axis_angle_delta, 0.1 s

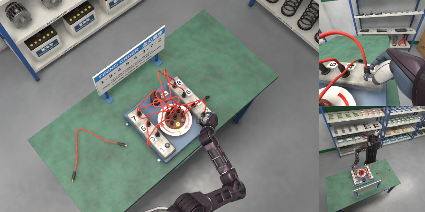R 355 -582 105, 68 -12 -72, -17 -99 0, 8, tips 14 25 104, 13 53 105, 6 38 53, -9 36 47, -18 35 42. Base. Camera 59 15 1744, 28 -26 -93, -66 -75 1

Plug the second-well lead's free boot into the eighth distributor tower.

position: -2.8 0.1 2.6; rotation: -0.04 0.48 0.88 2.3; gripper: 0.8; thumb: 0.0 0.0 0.0; index: 0.0 -0.1 0.0; middle: 0.0 0.0 0.3; ring: 0.0 0.0 0.1; little: 0.1 -0.1 0.1
base: 0.0 0.0 0.0
